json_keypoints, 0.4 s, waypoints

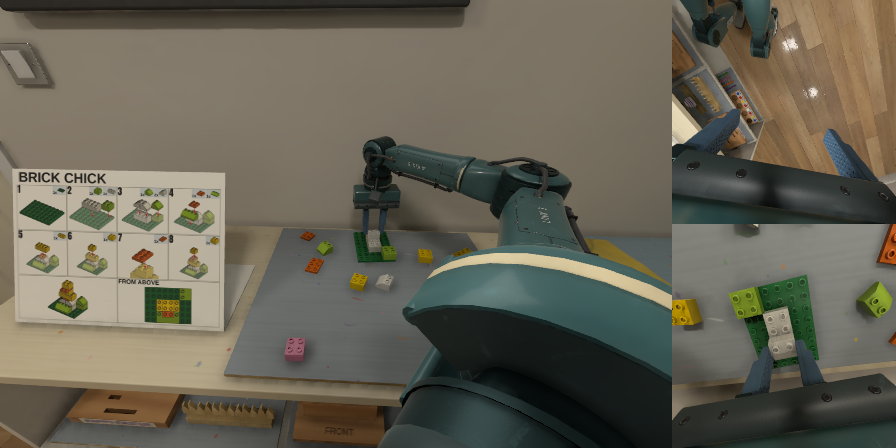R 402 -578 58, -1 1 -100, 73 69 0, 31. L 282 307 276, 0 0 -100, 0 100 0, 110. Base. Head -49 32. Camera 88 -66 444, 56 -64 -53, -75 -66 0
{"right": {"points": [403.1, -578.3, 177.5, 383.8, -595.1, 57.6, 420.5, -560.3, 57.5]}, "left": {"points": [281.6, 307.2, 396.3, 281.7, 372.1, 276.2, 281.7, 242.1, 276.4]}, "base": [0.0, 0.0, 0.000], "head": [-0.851, 0.562]}

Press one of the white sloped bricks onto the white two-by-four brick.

{"right": {"points": [403.5, -578.9, 163.1, 394.9, -584.6, 43.2, 409.5, -570.8, 43.1]}, "left": {"points": [282.3, 306.3, 396.5, 282.3, 371.3, 276.5, 282.3, 241.3, 276.5]}, "base": [0.1, 0.0, 0.000]}
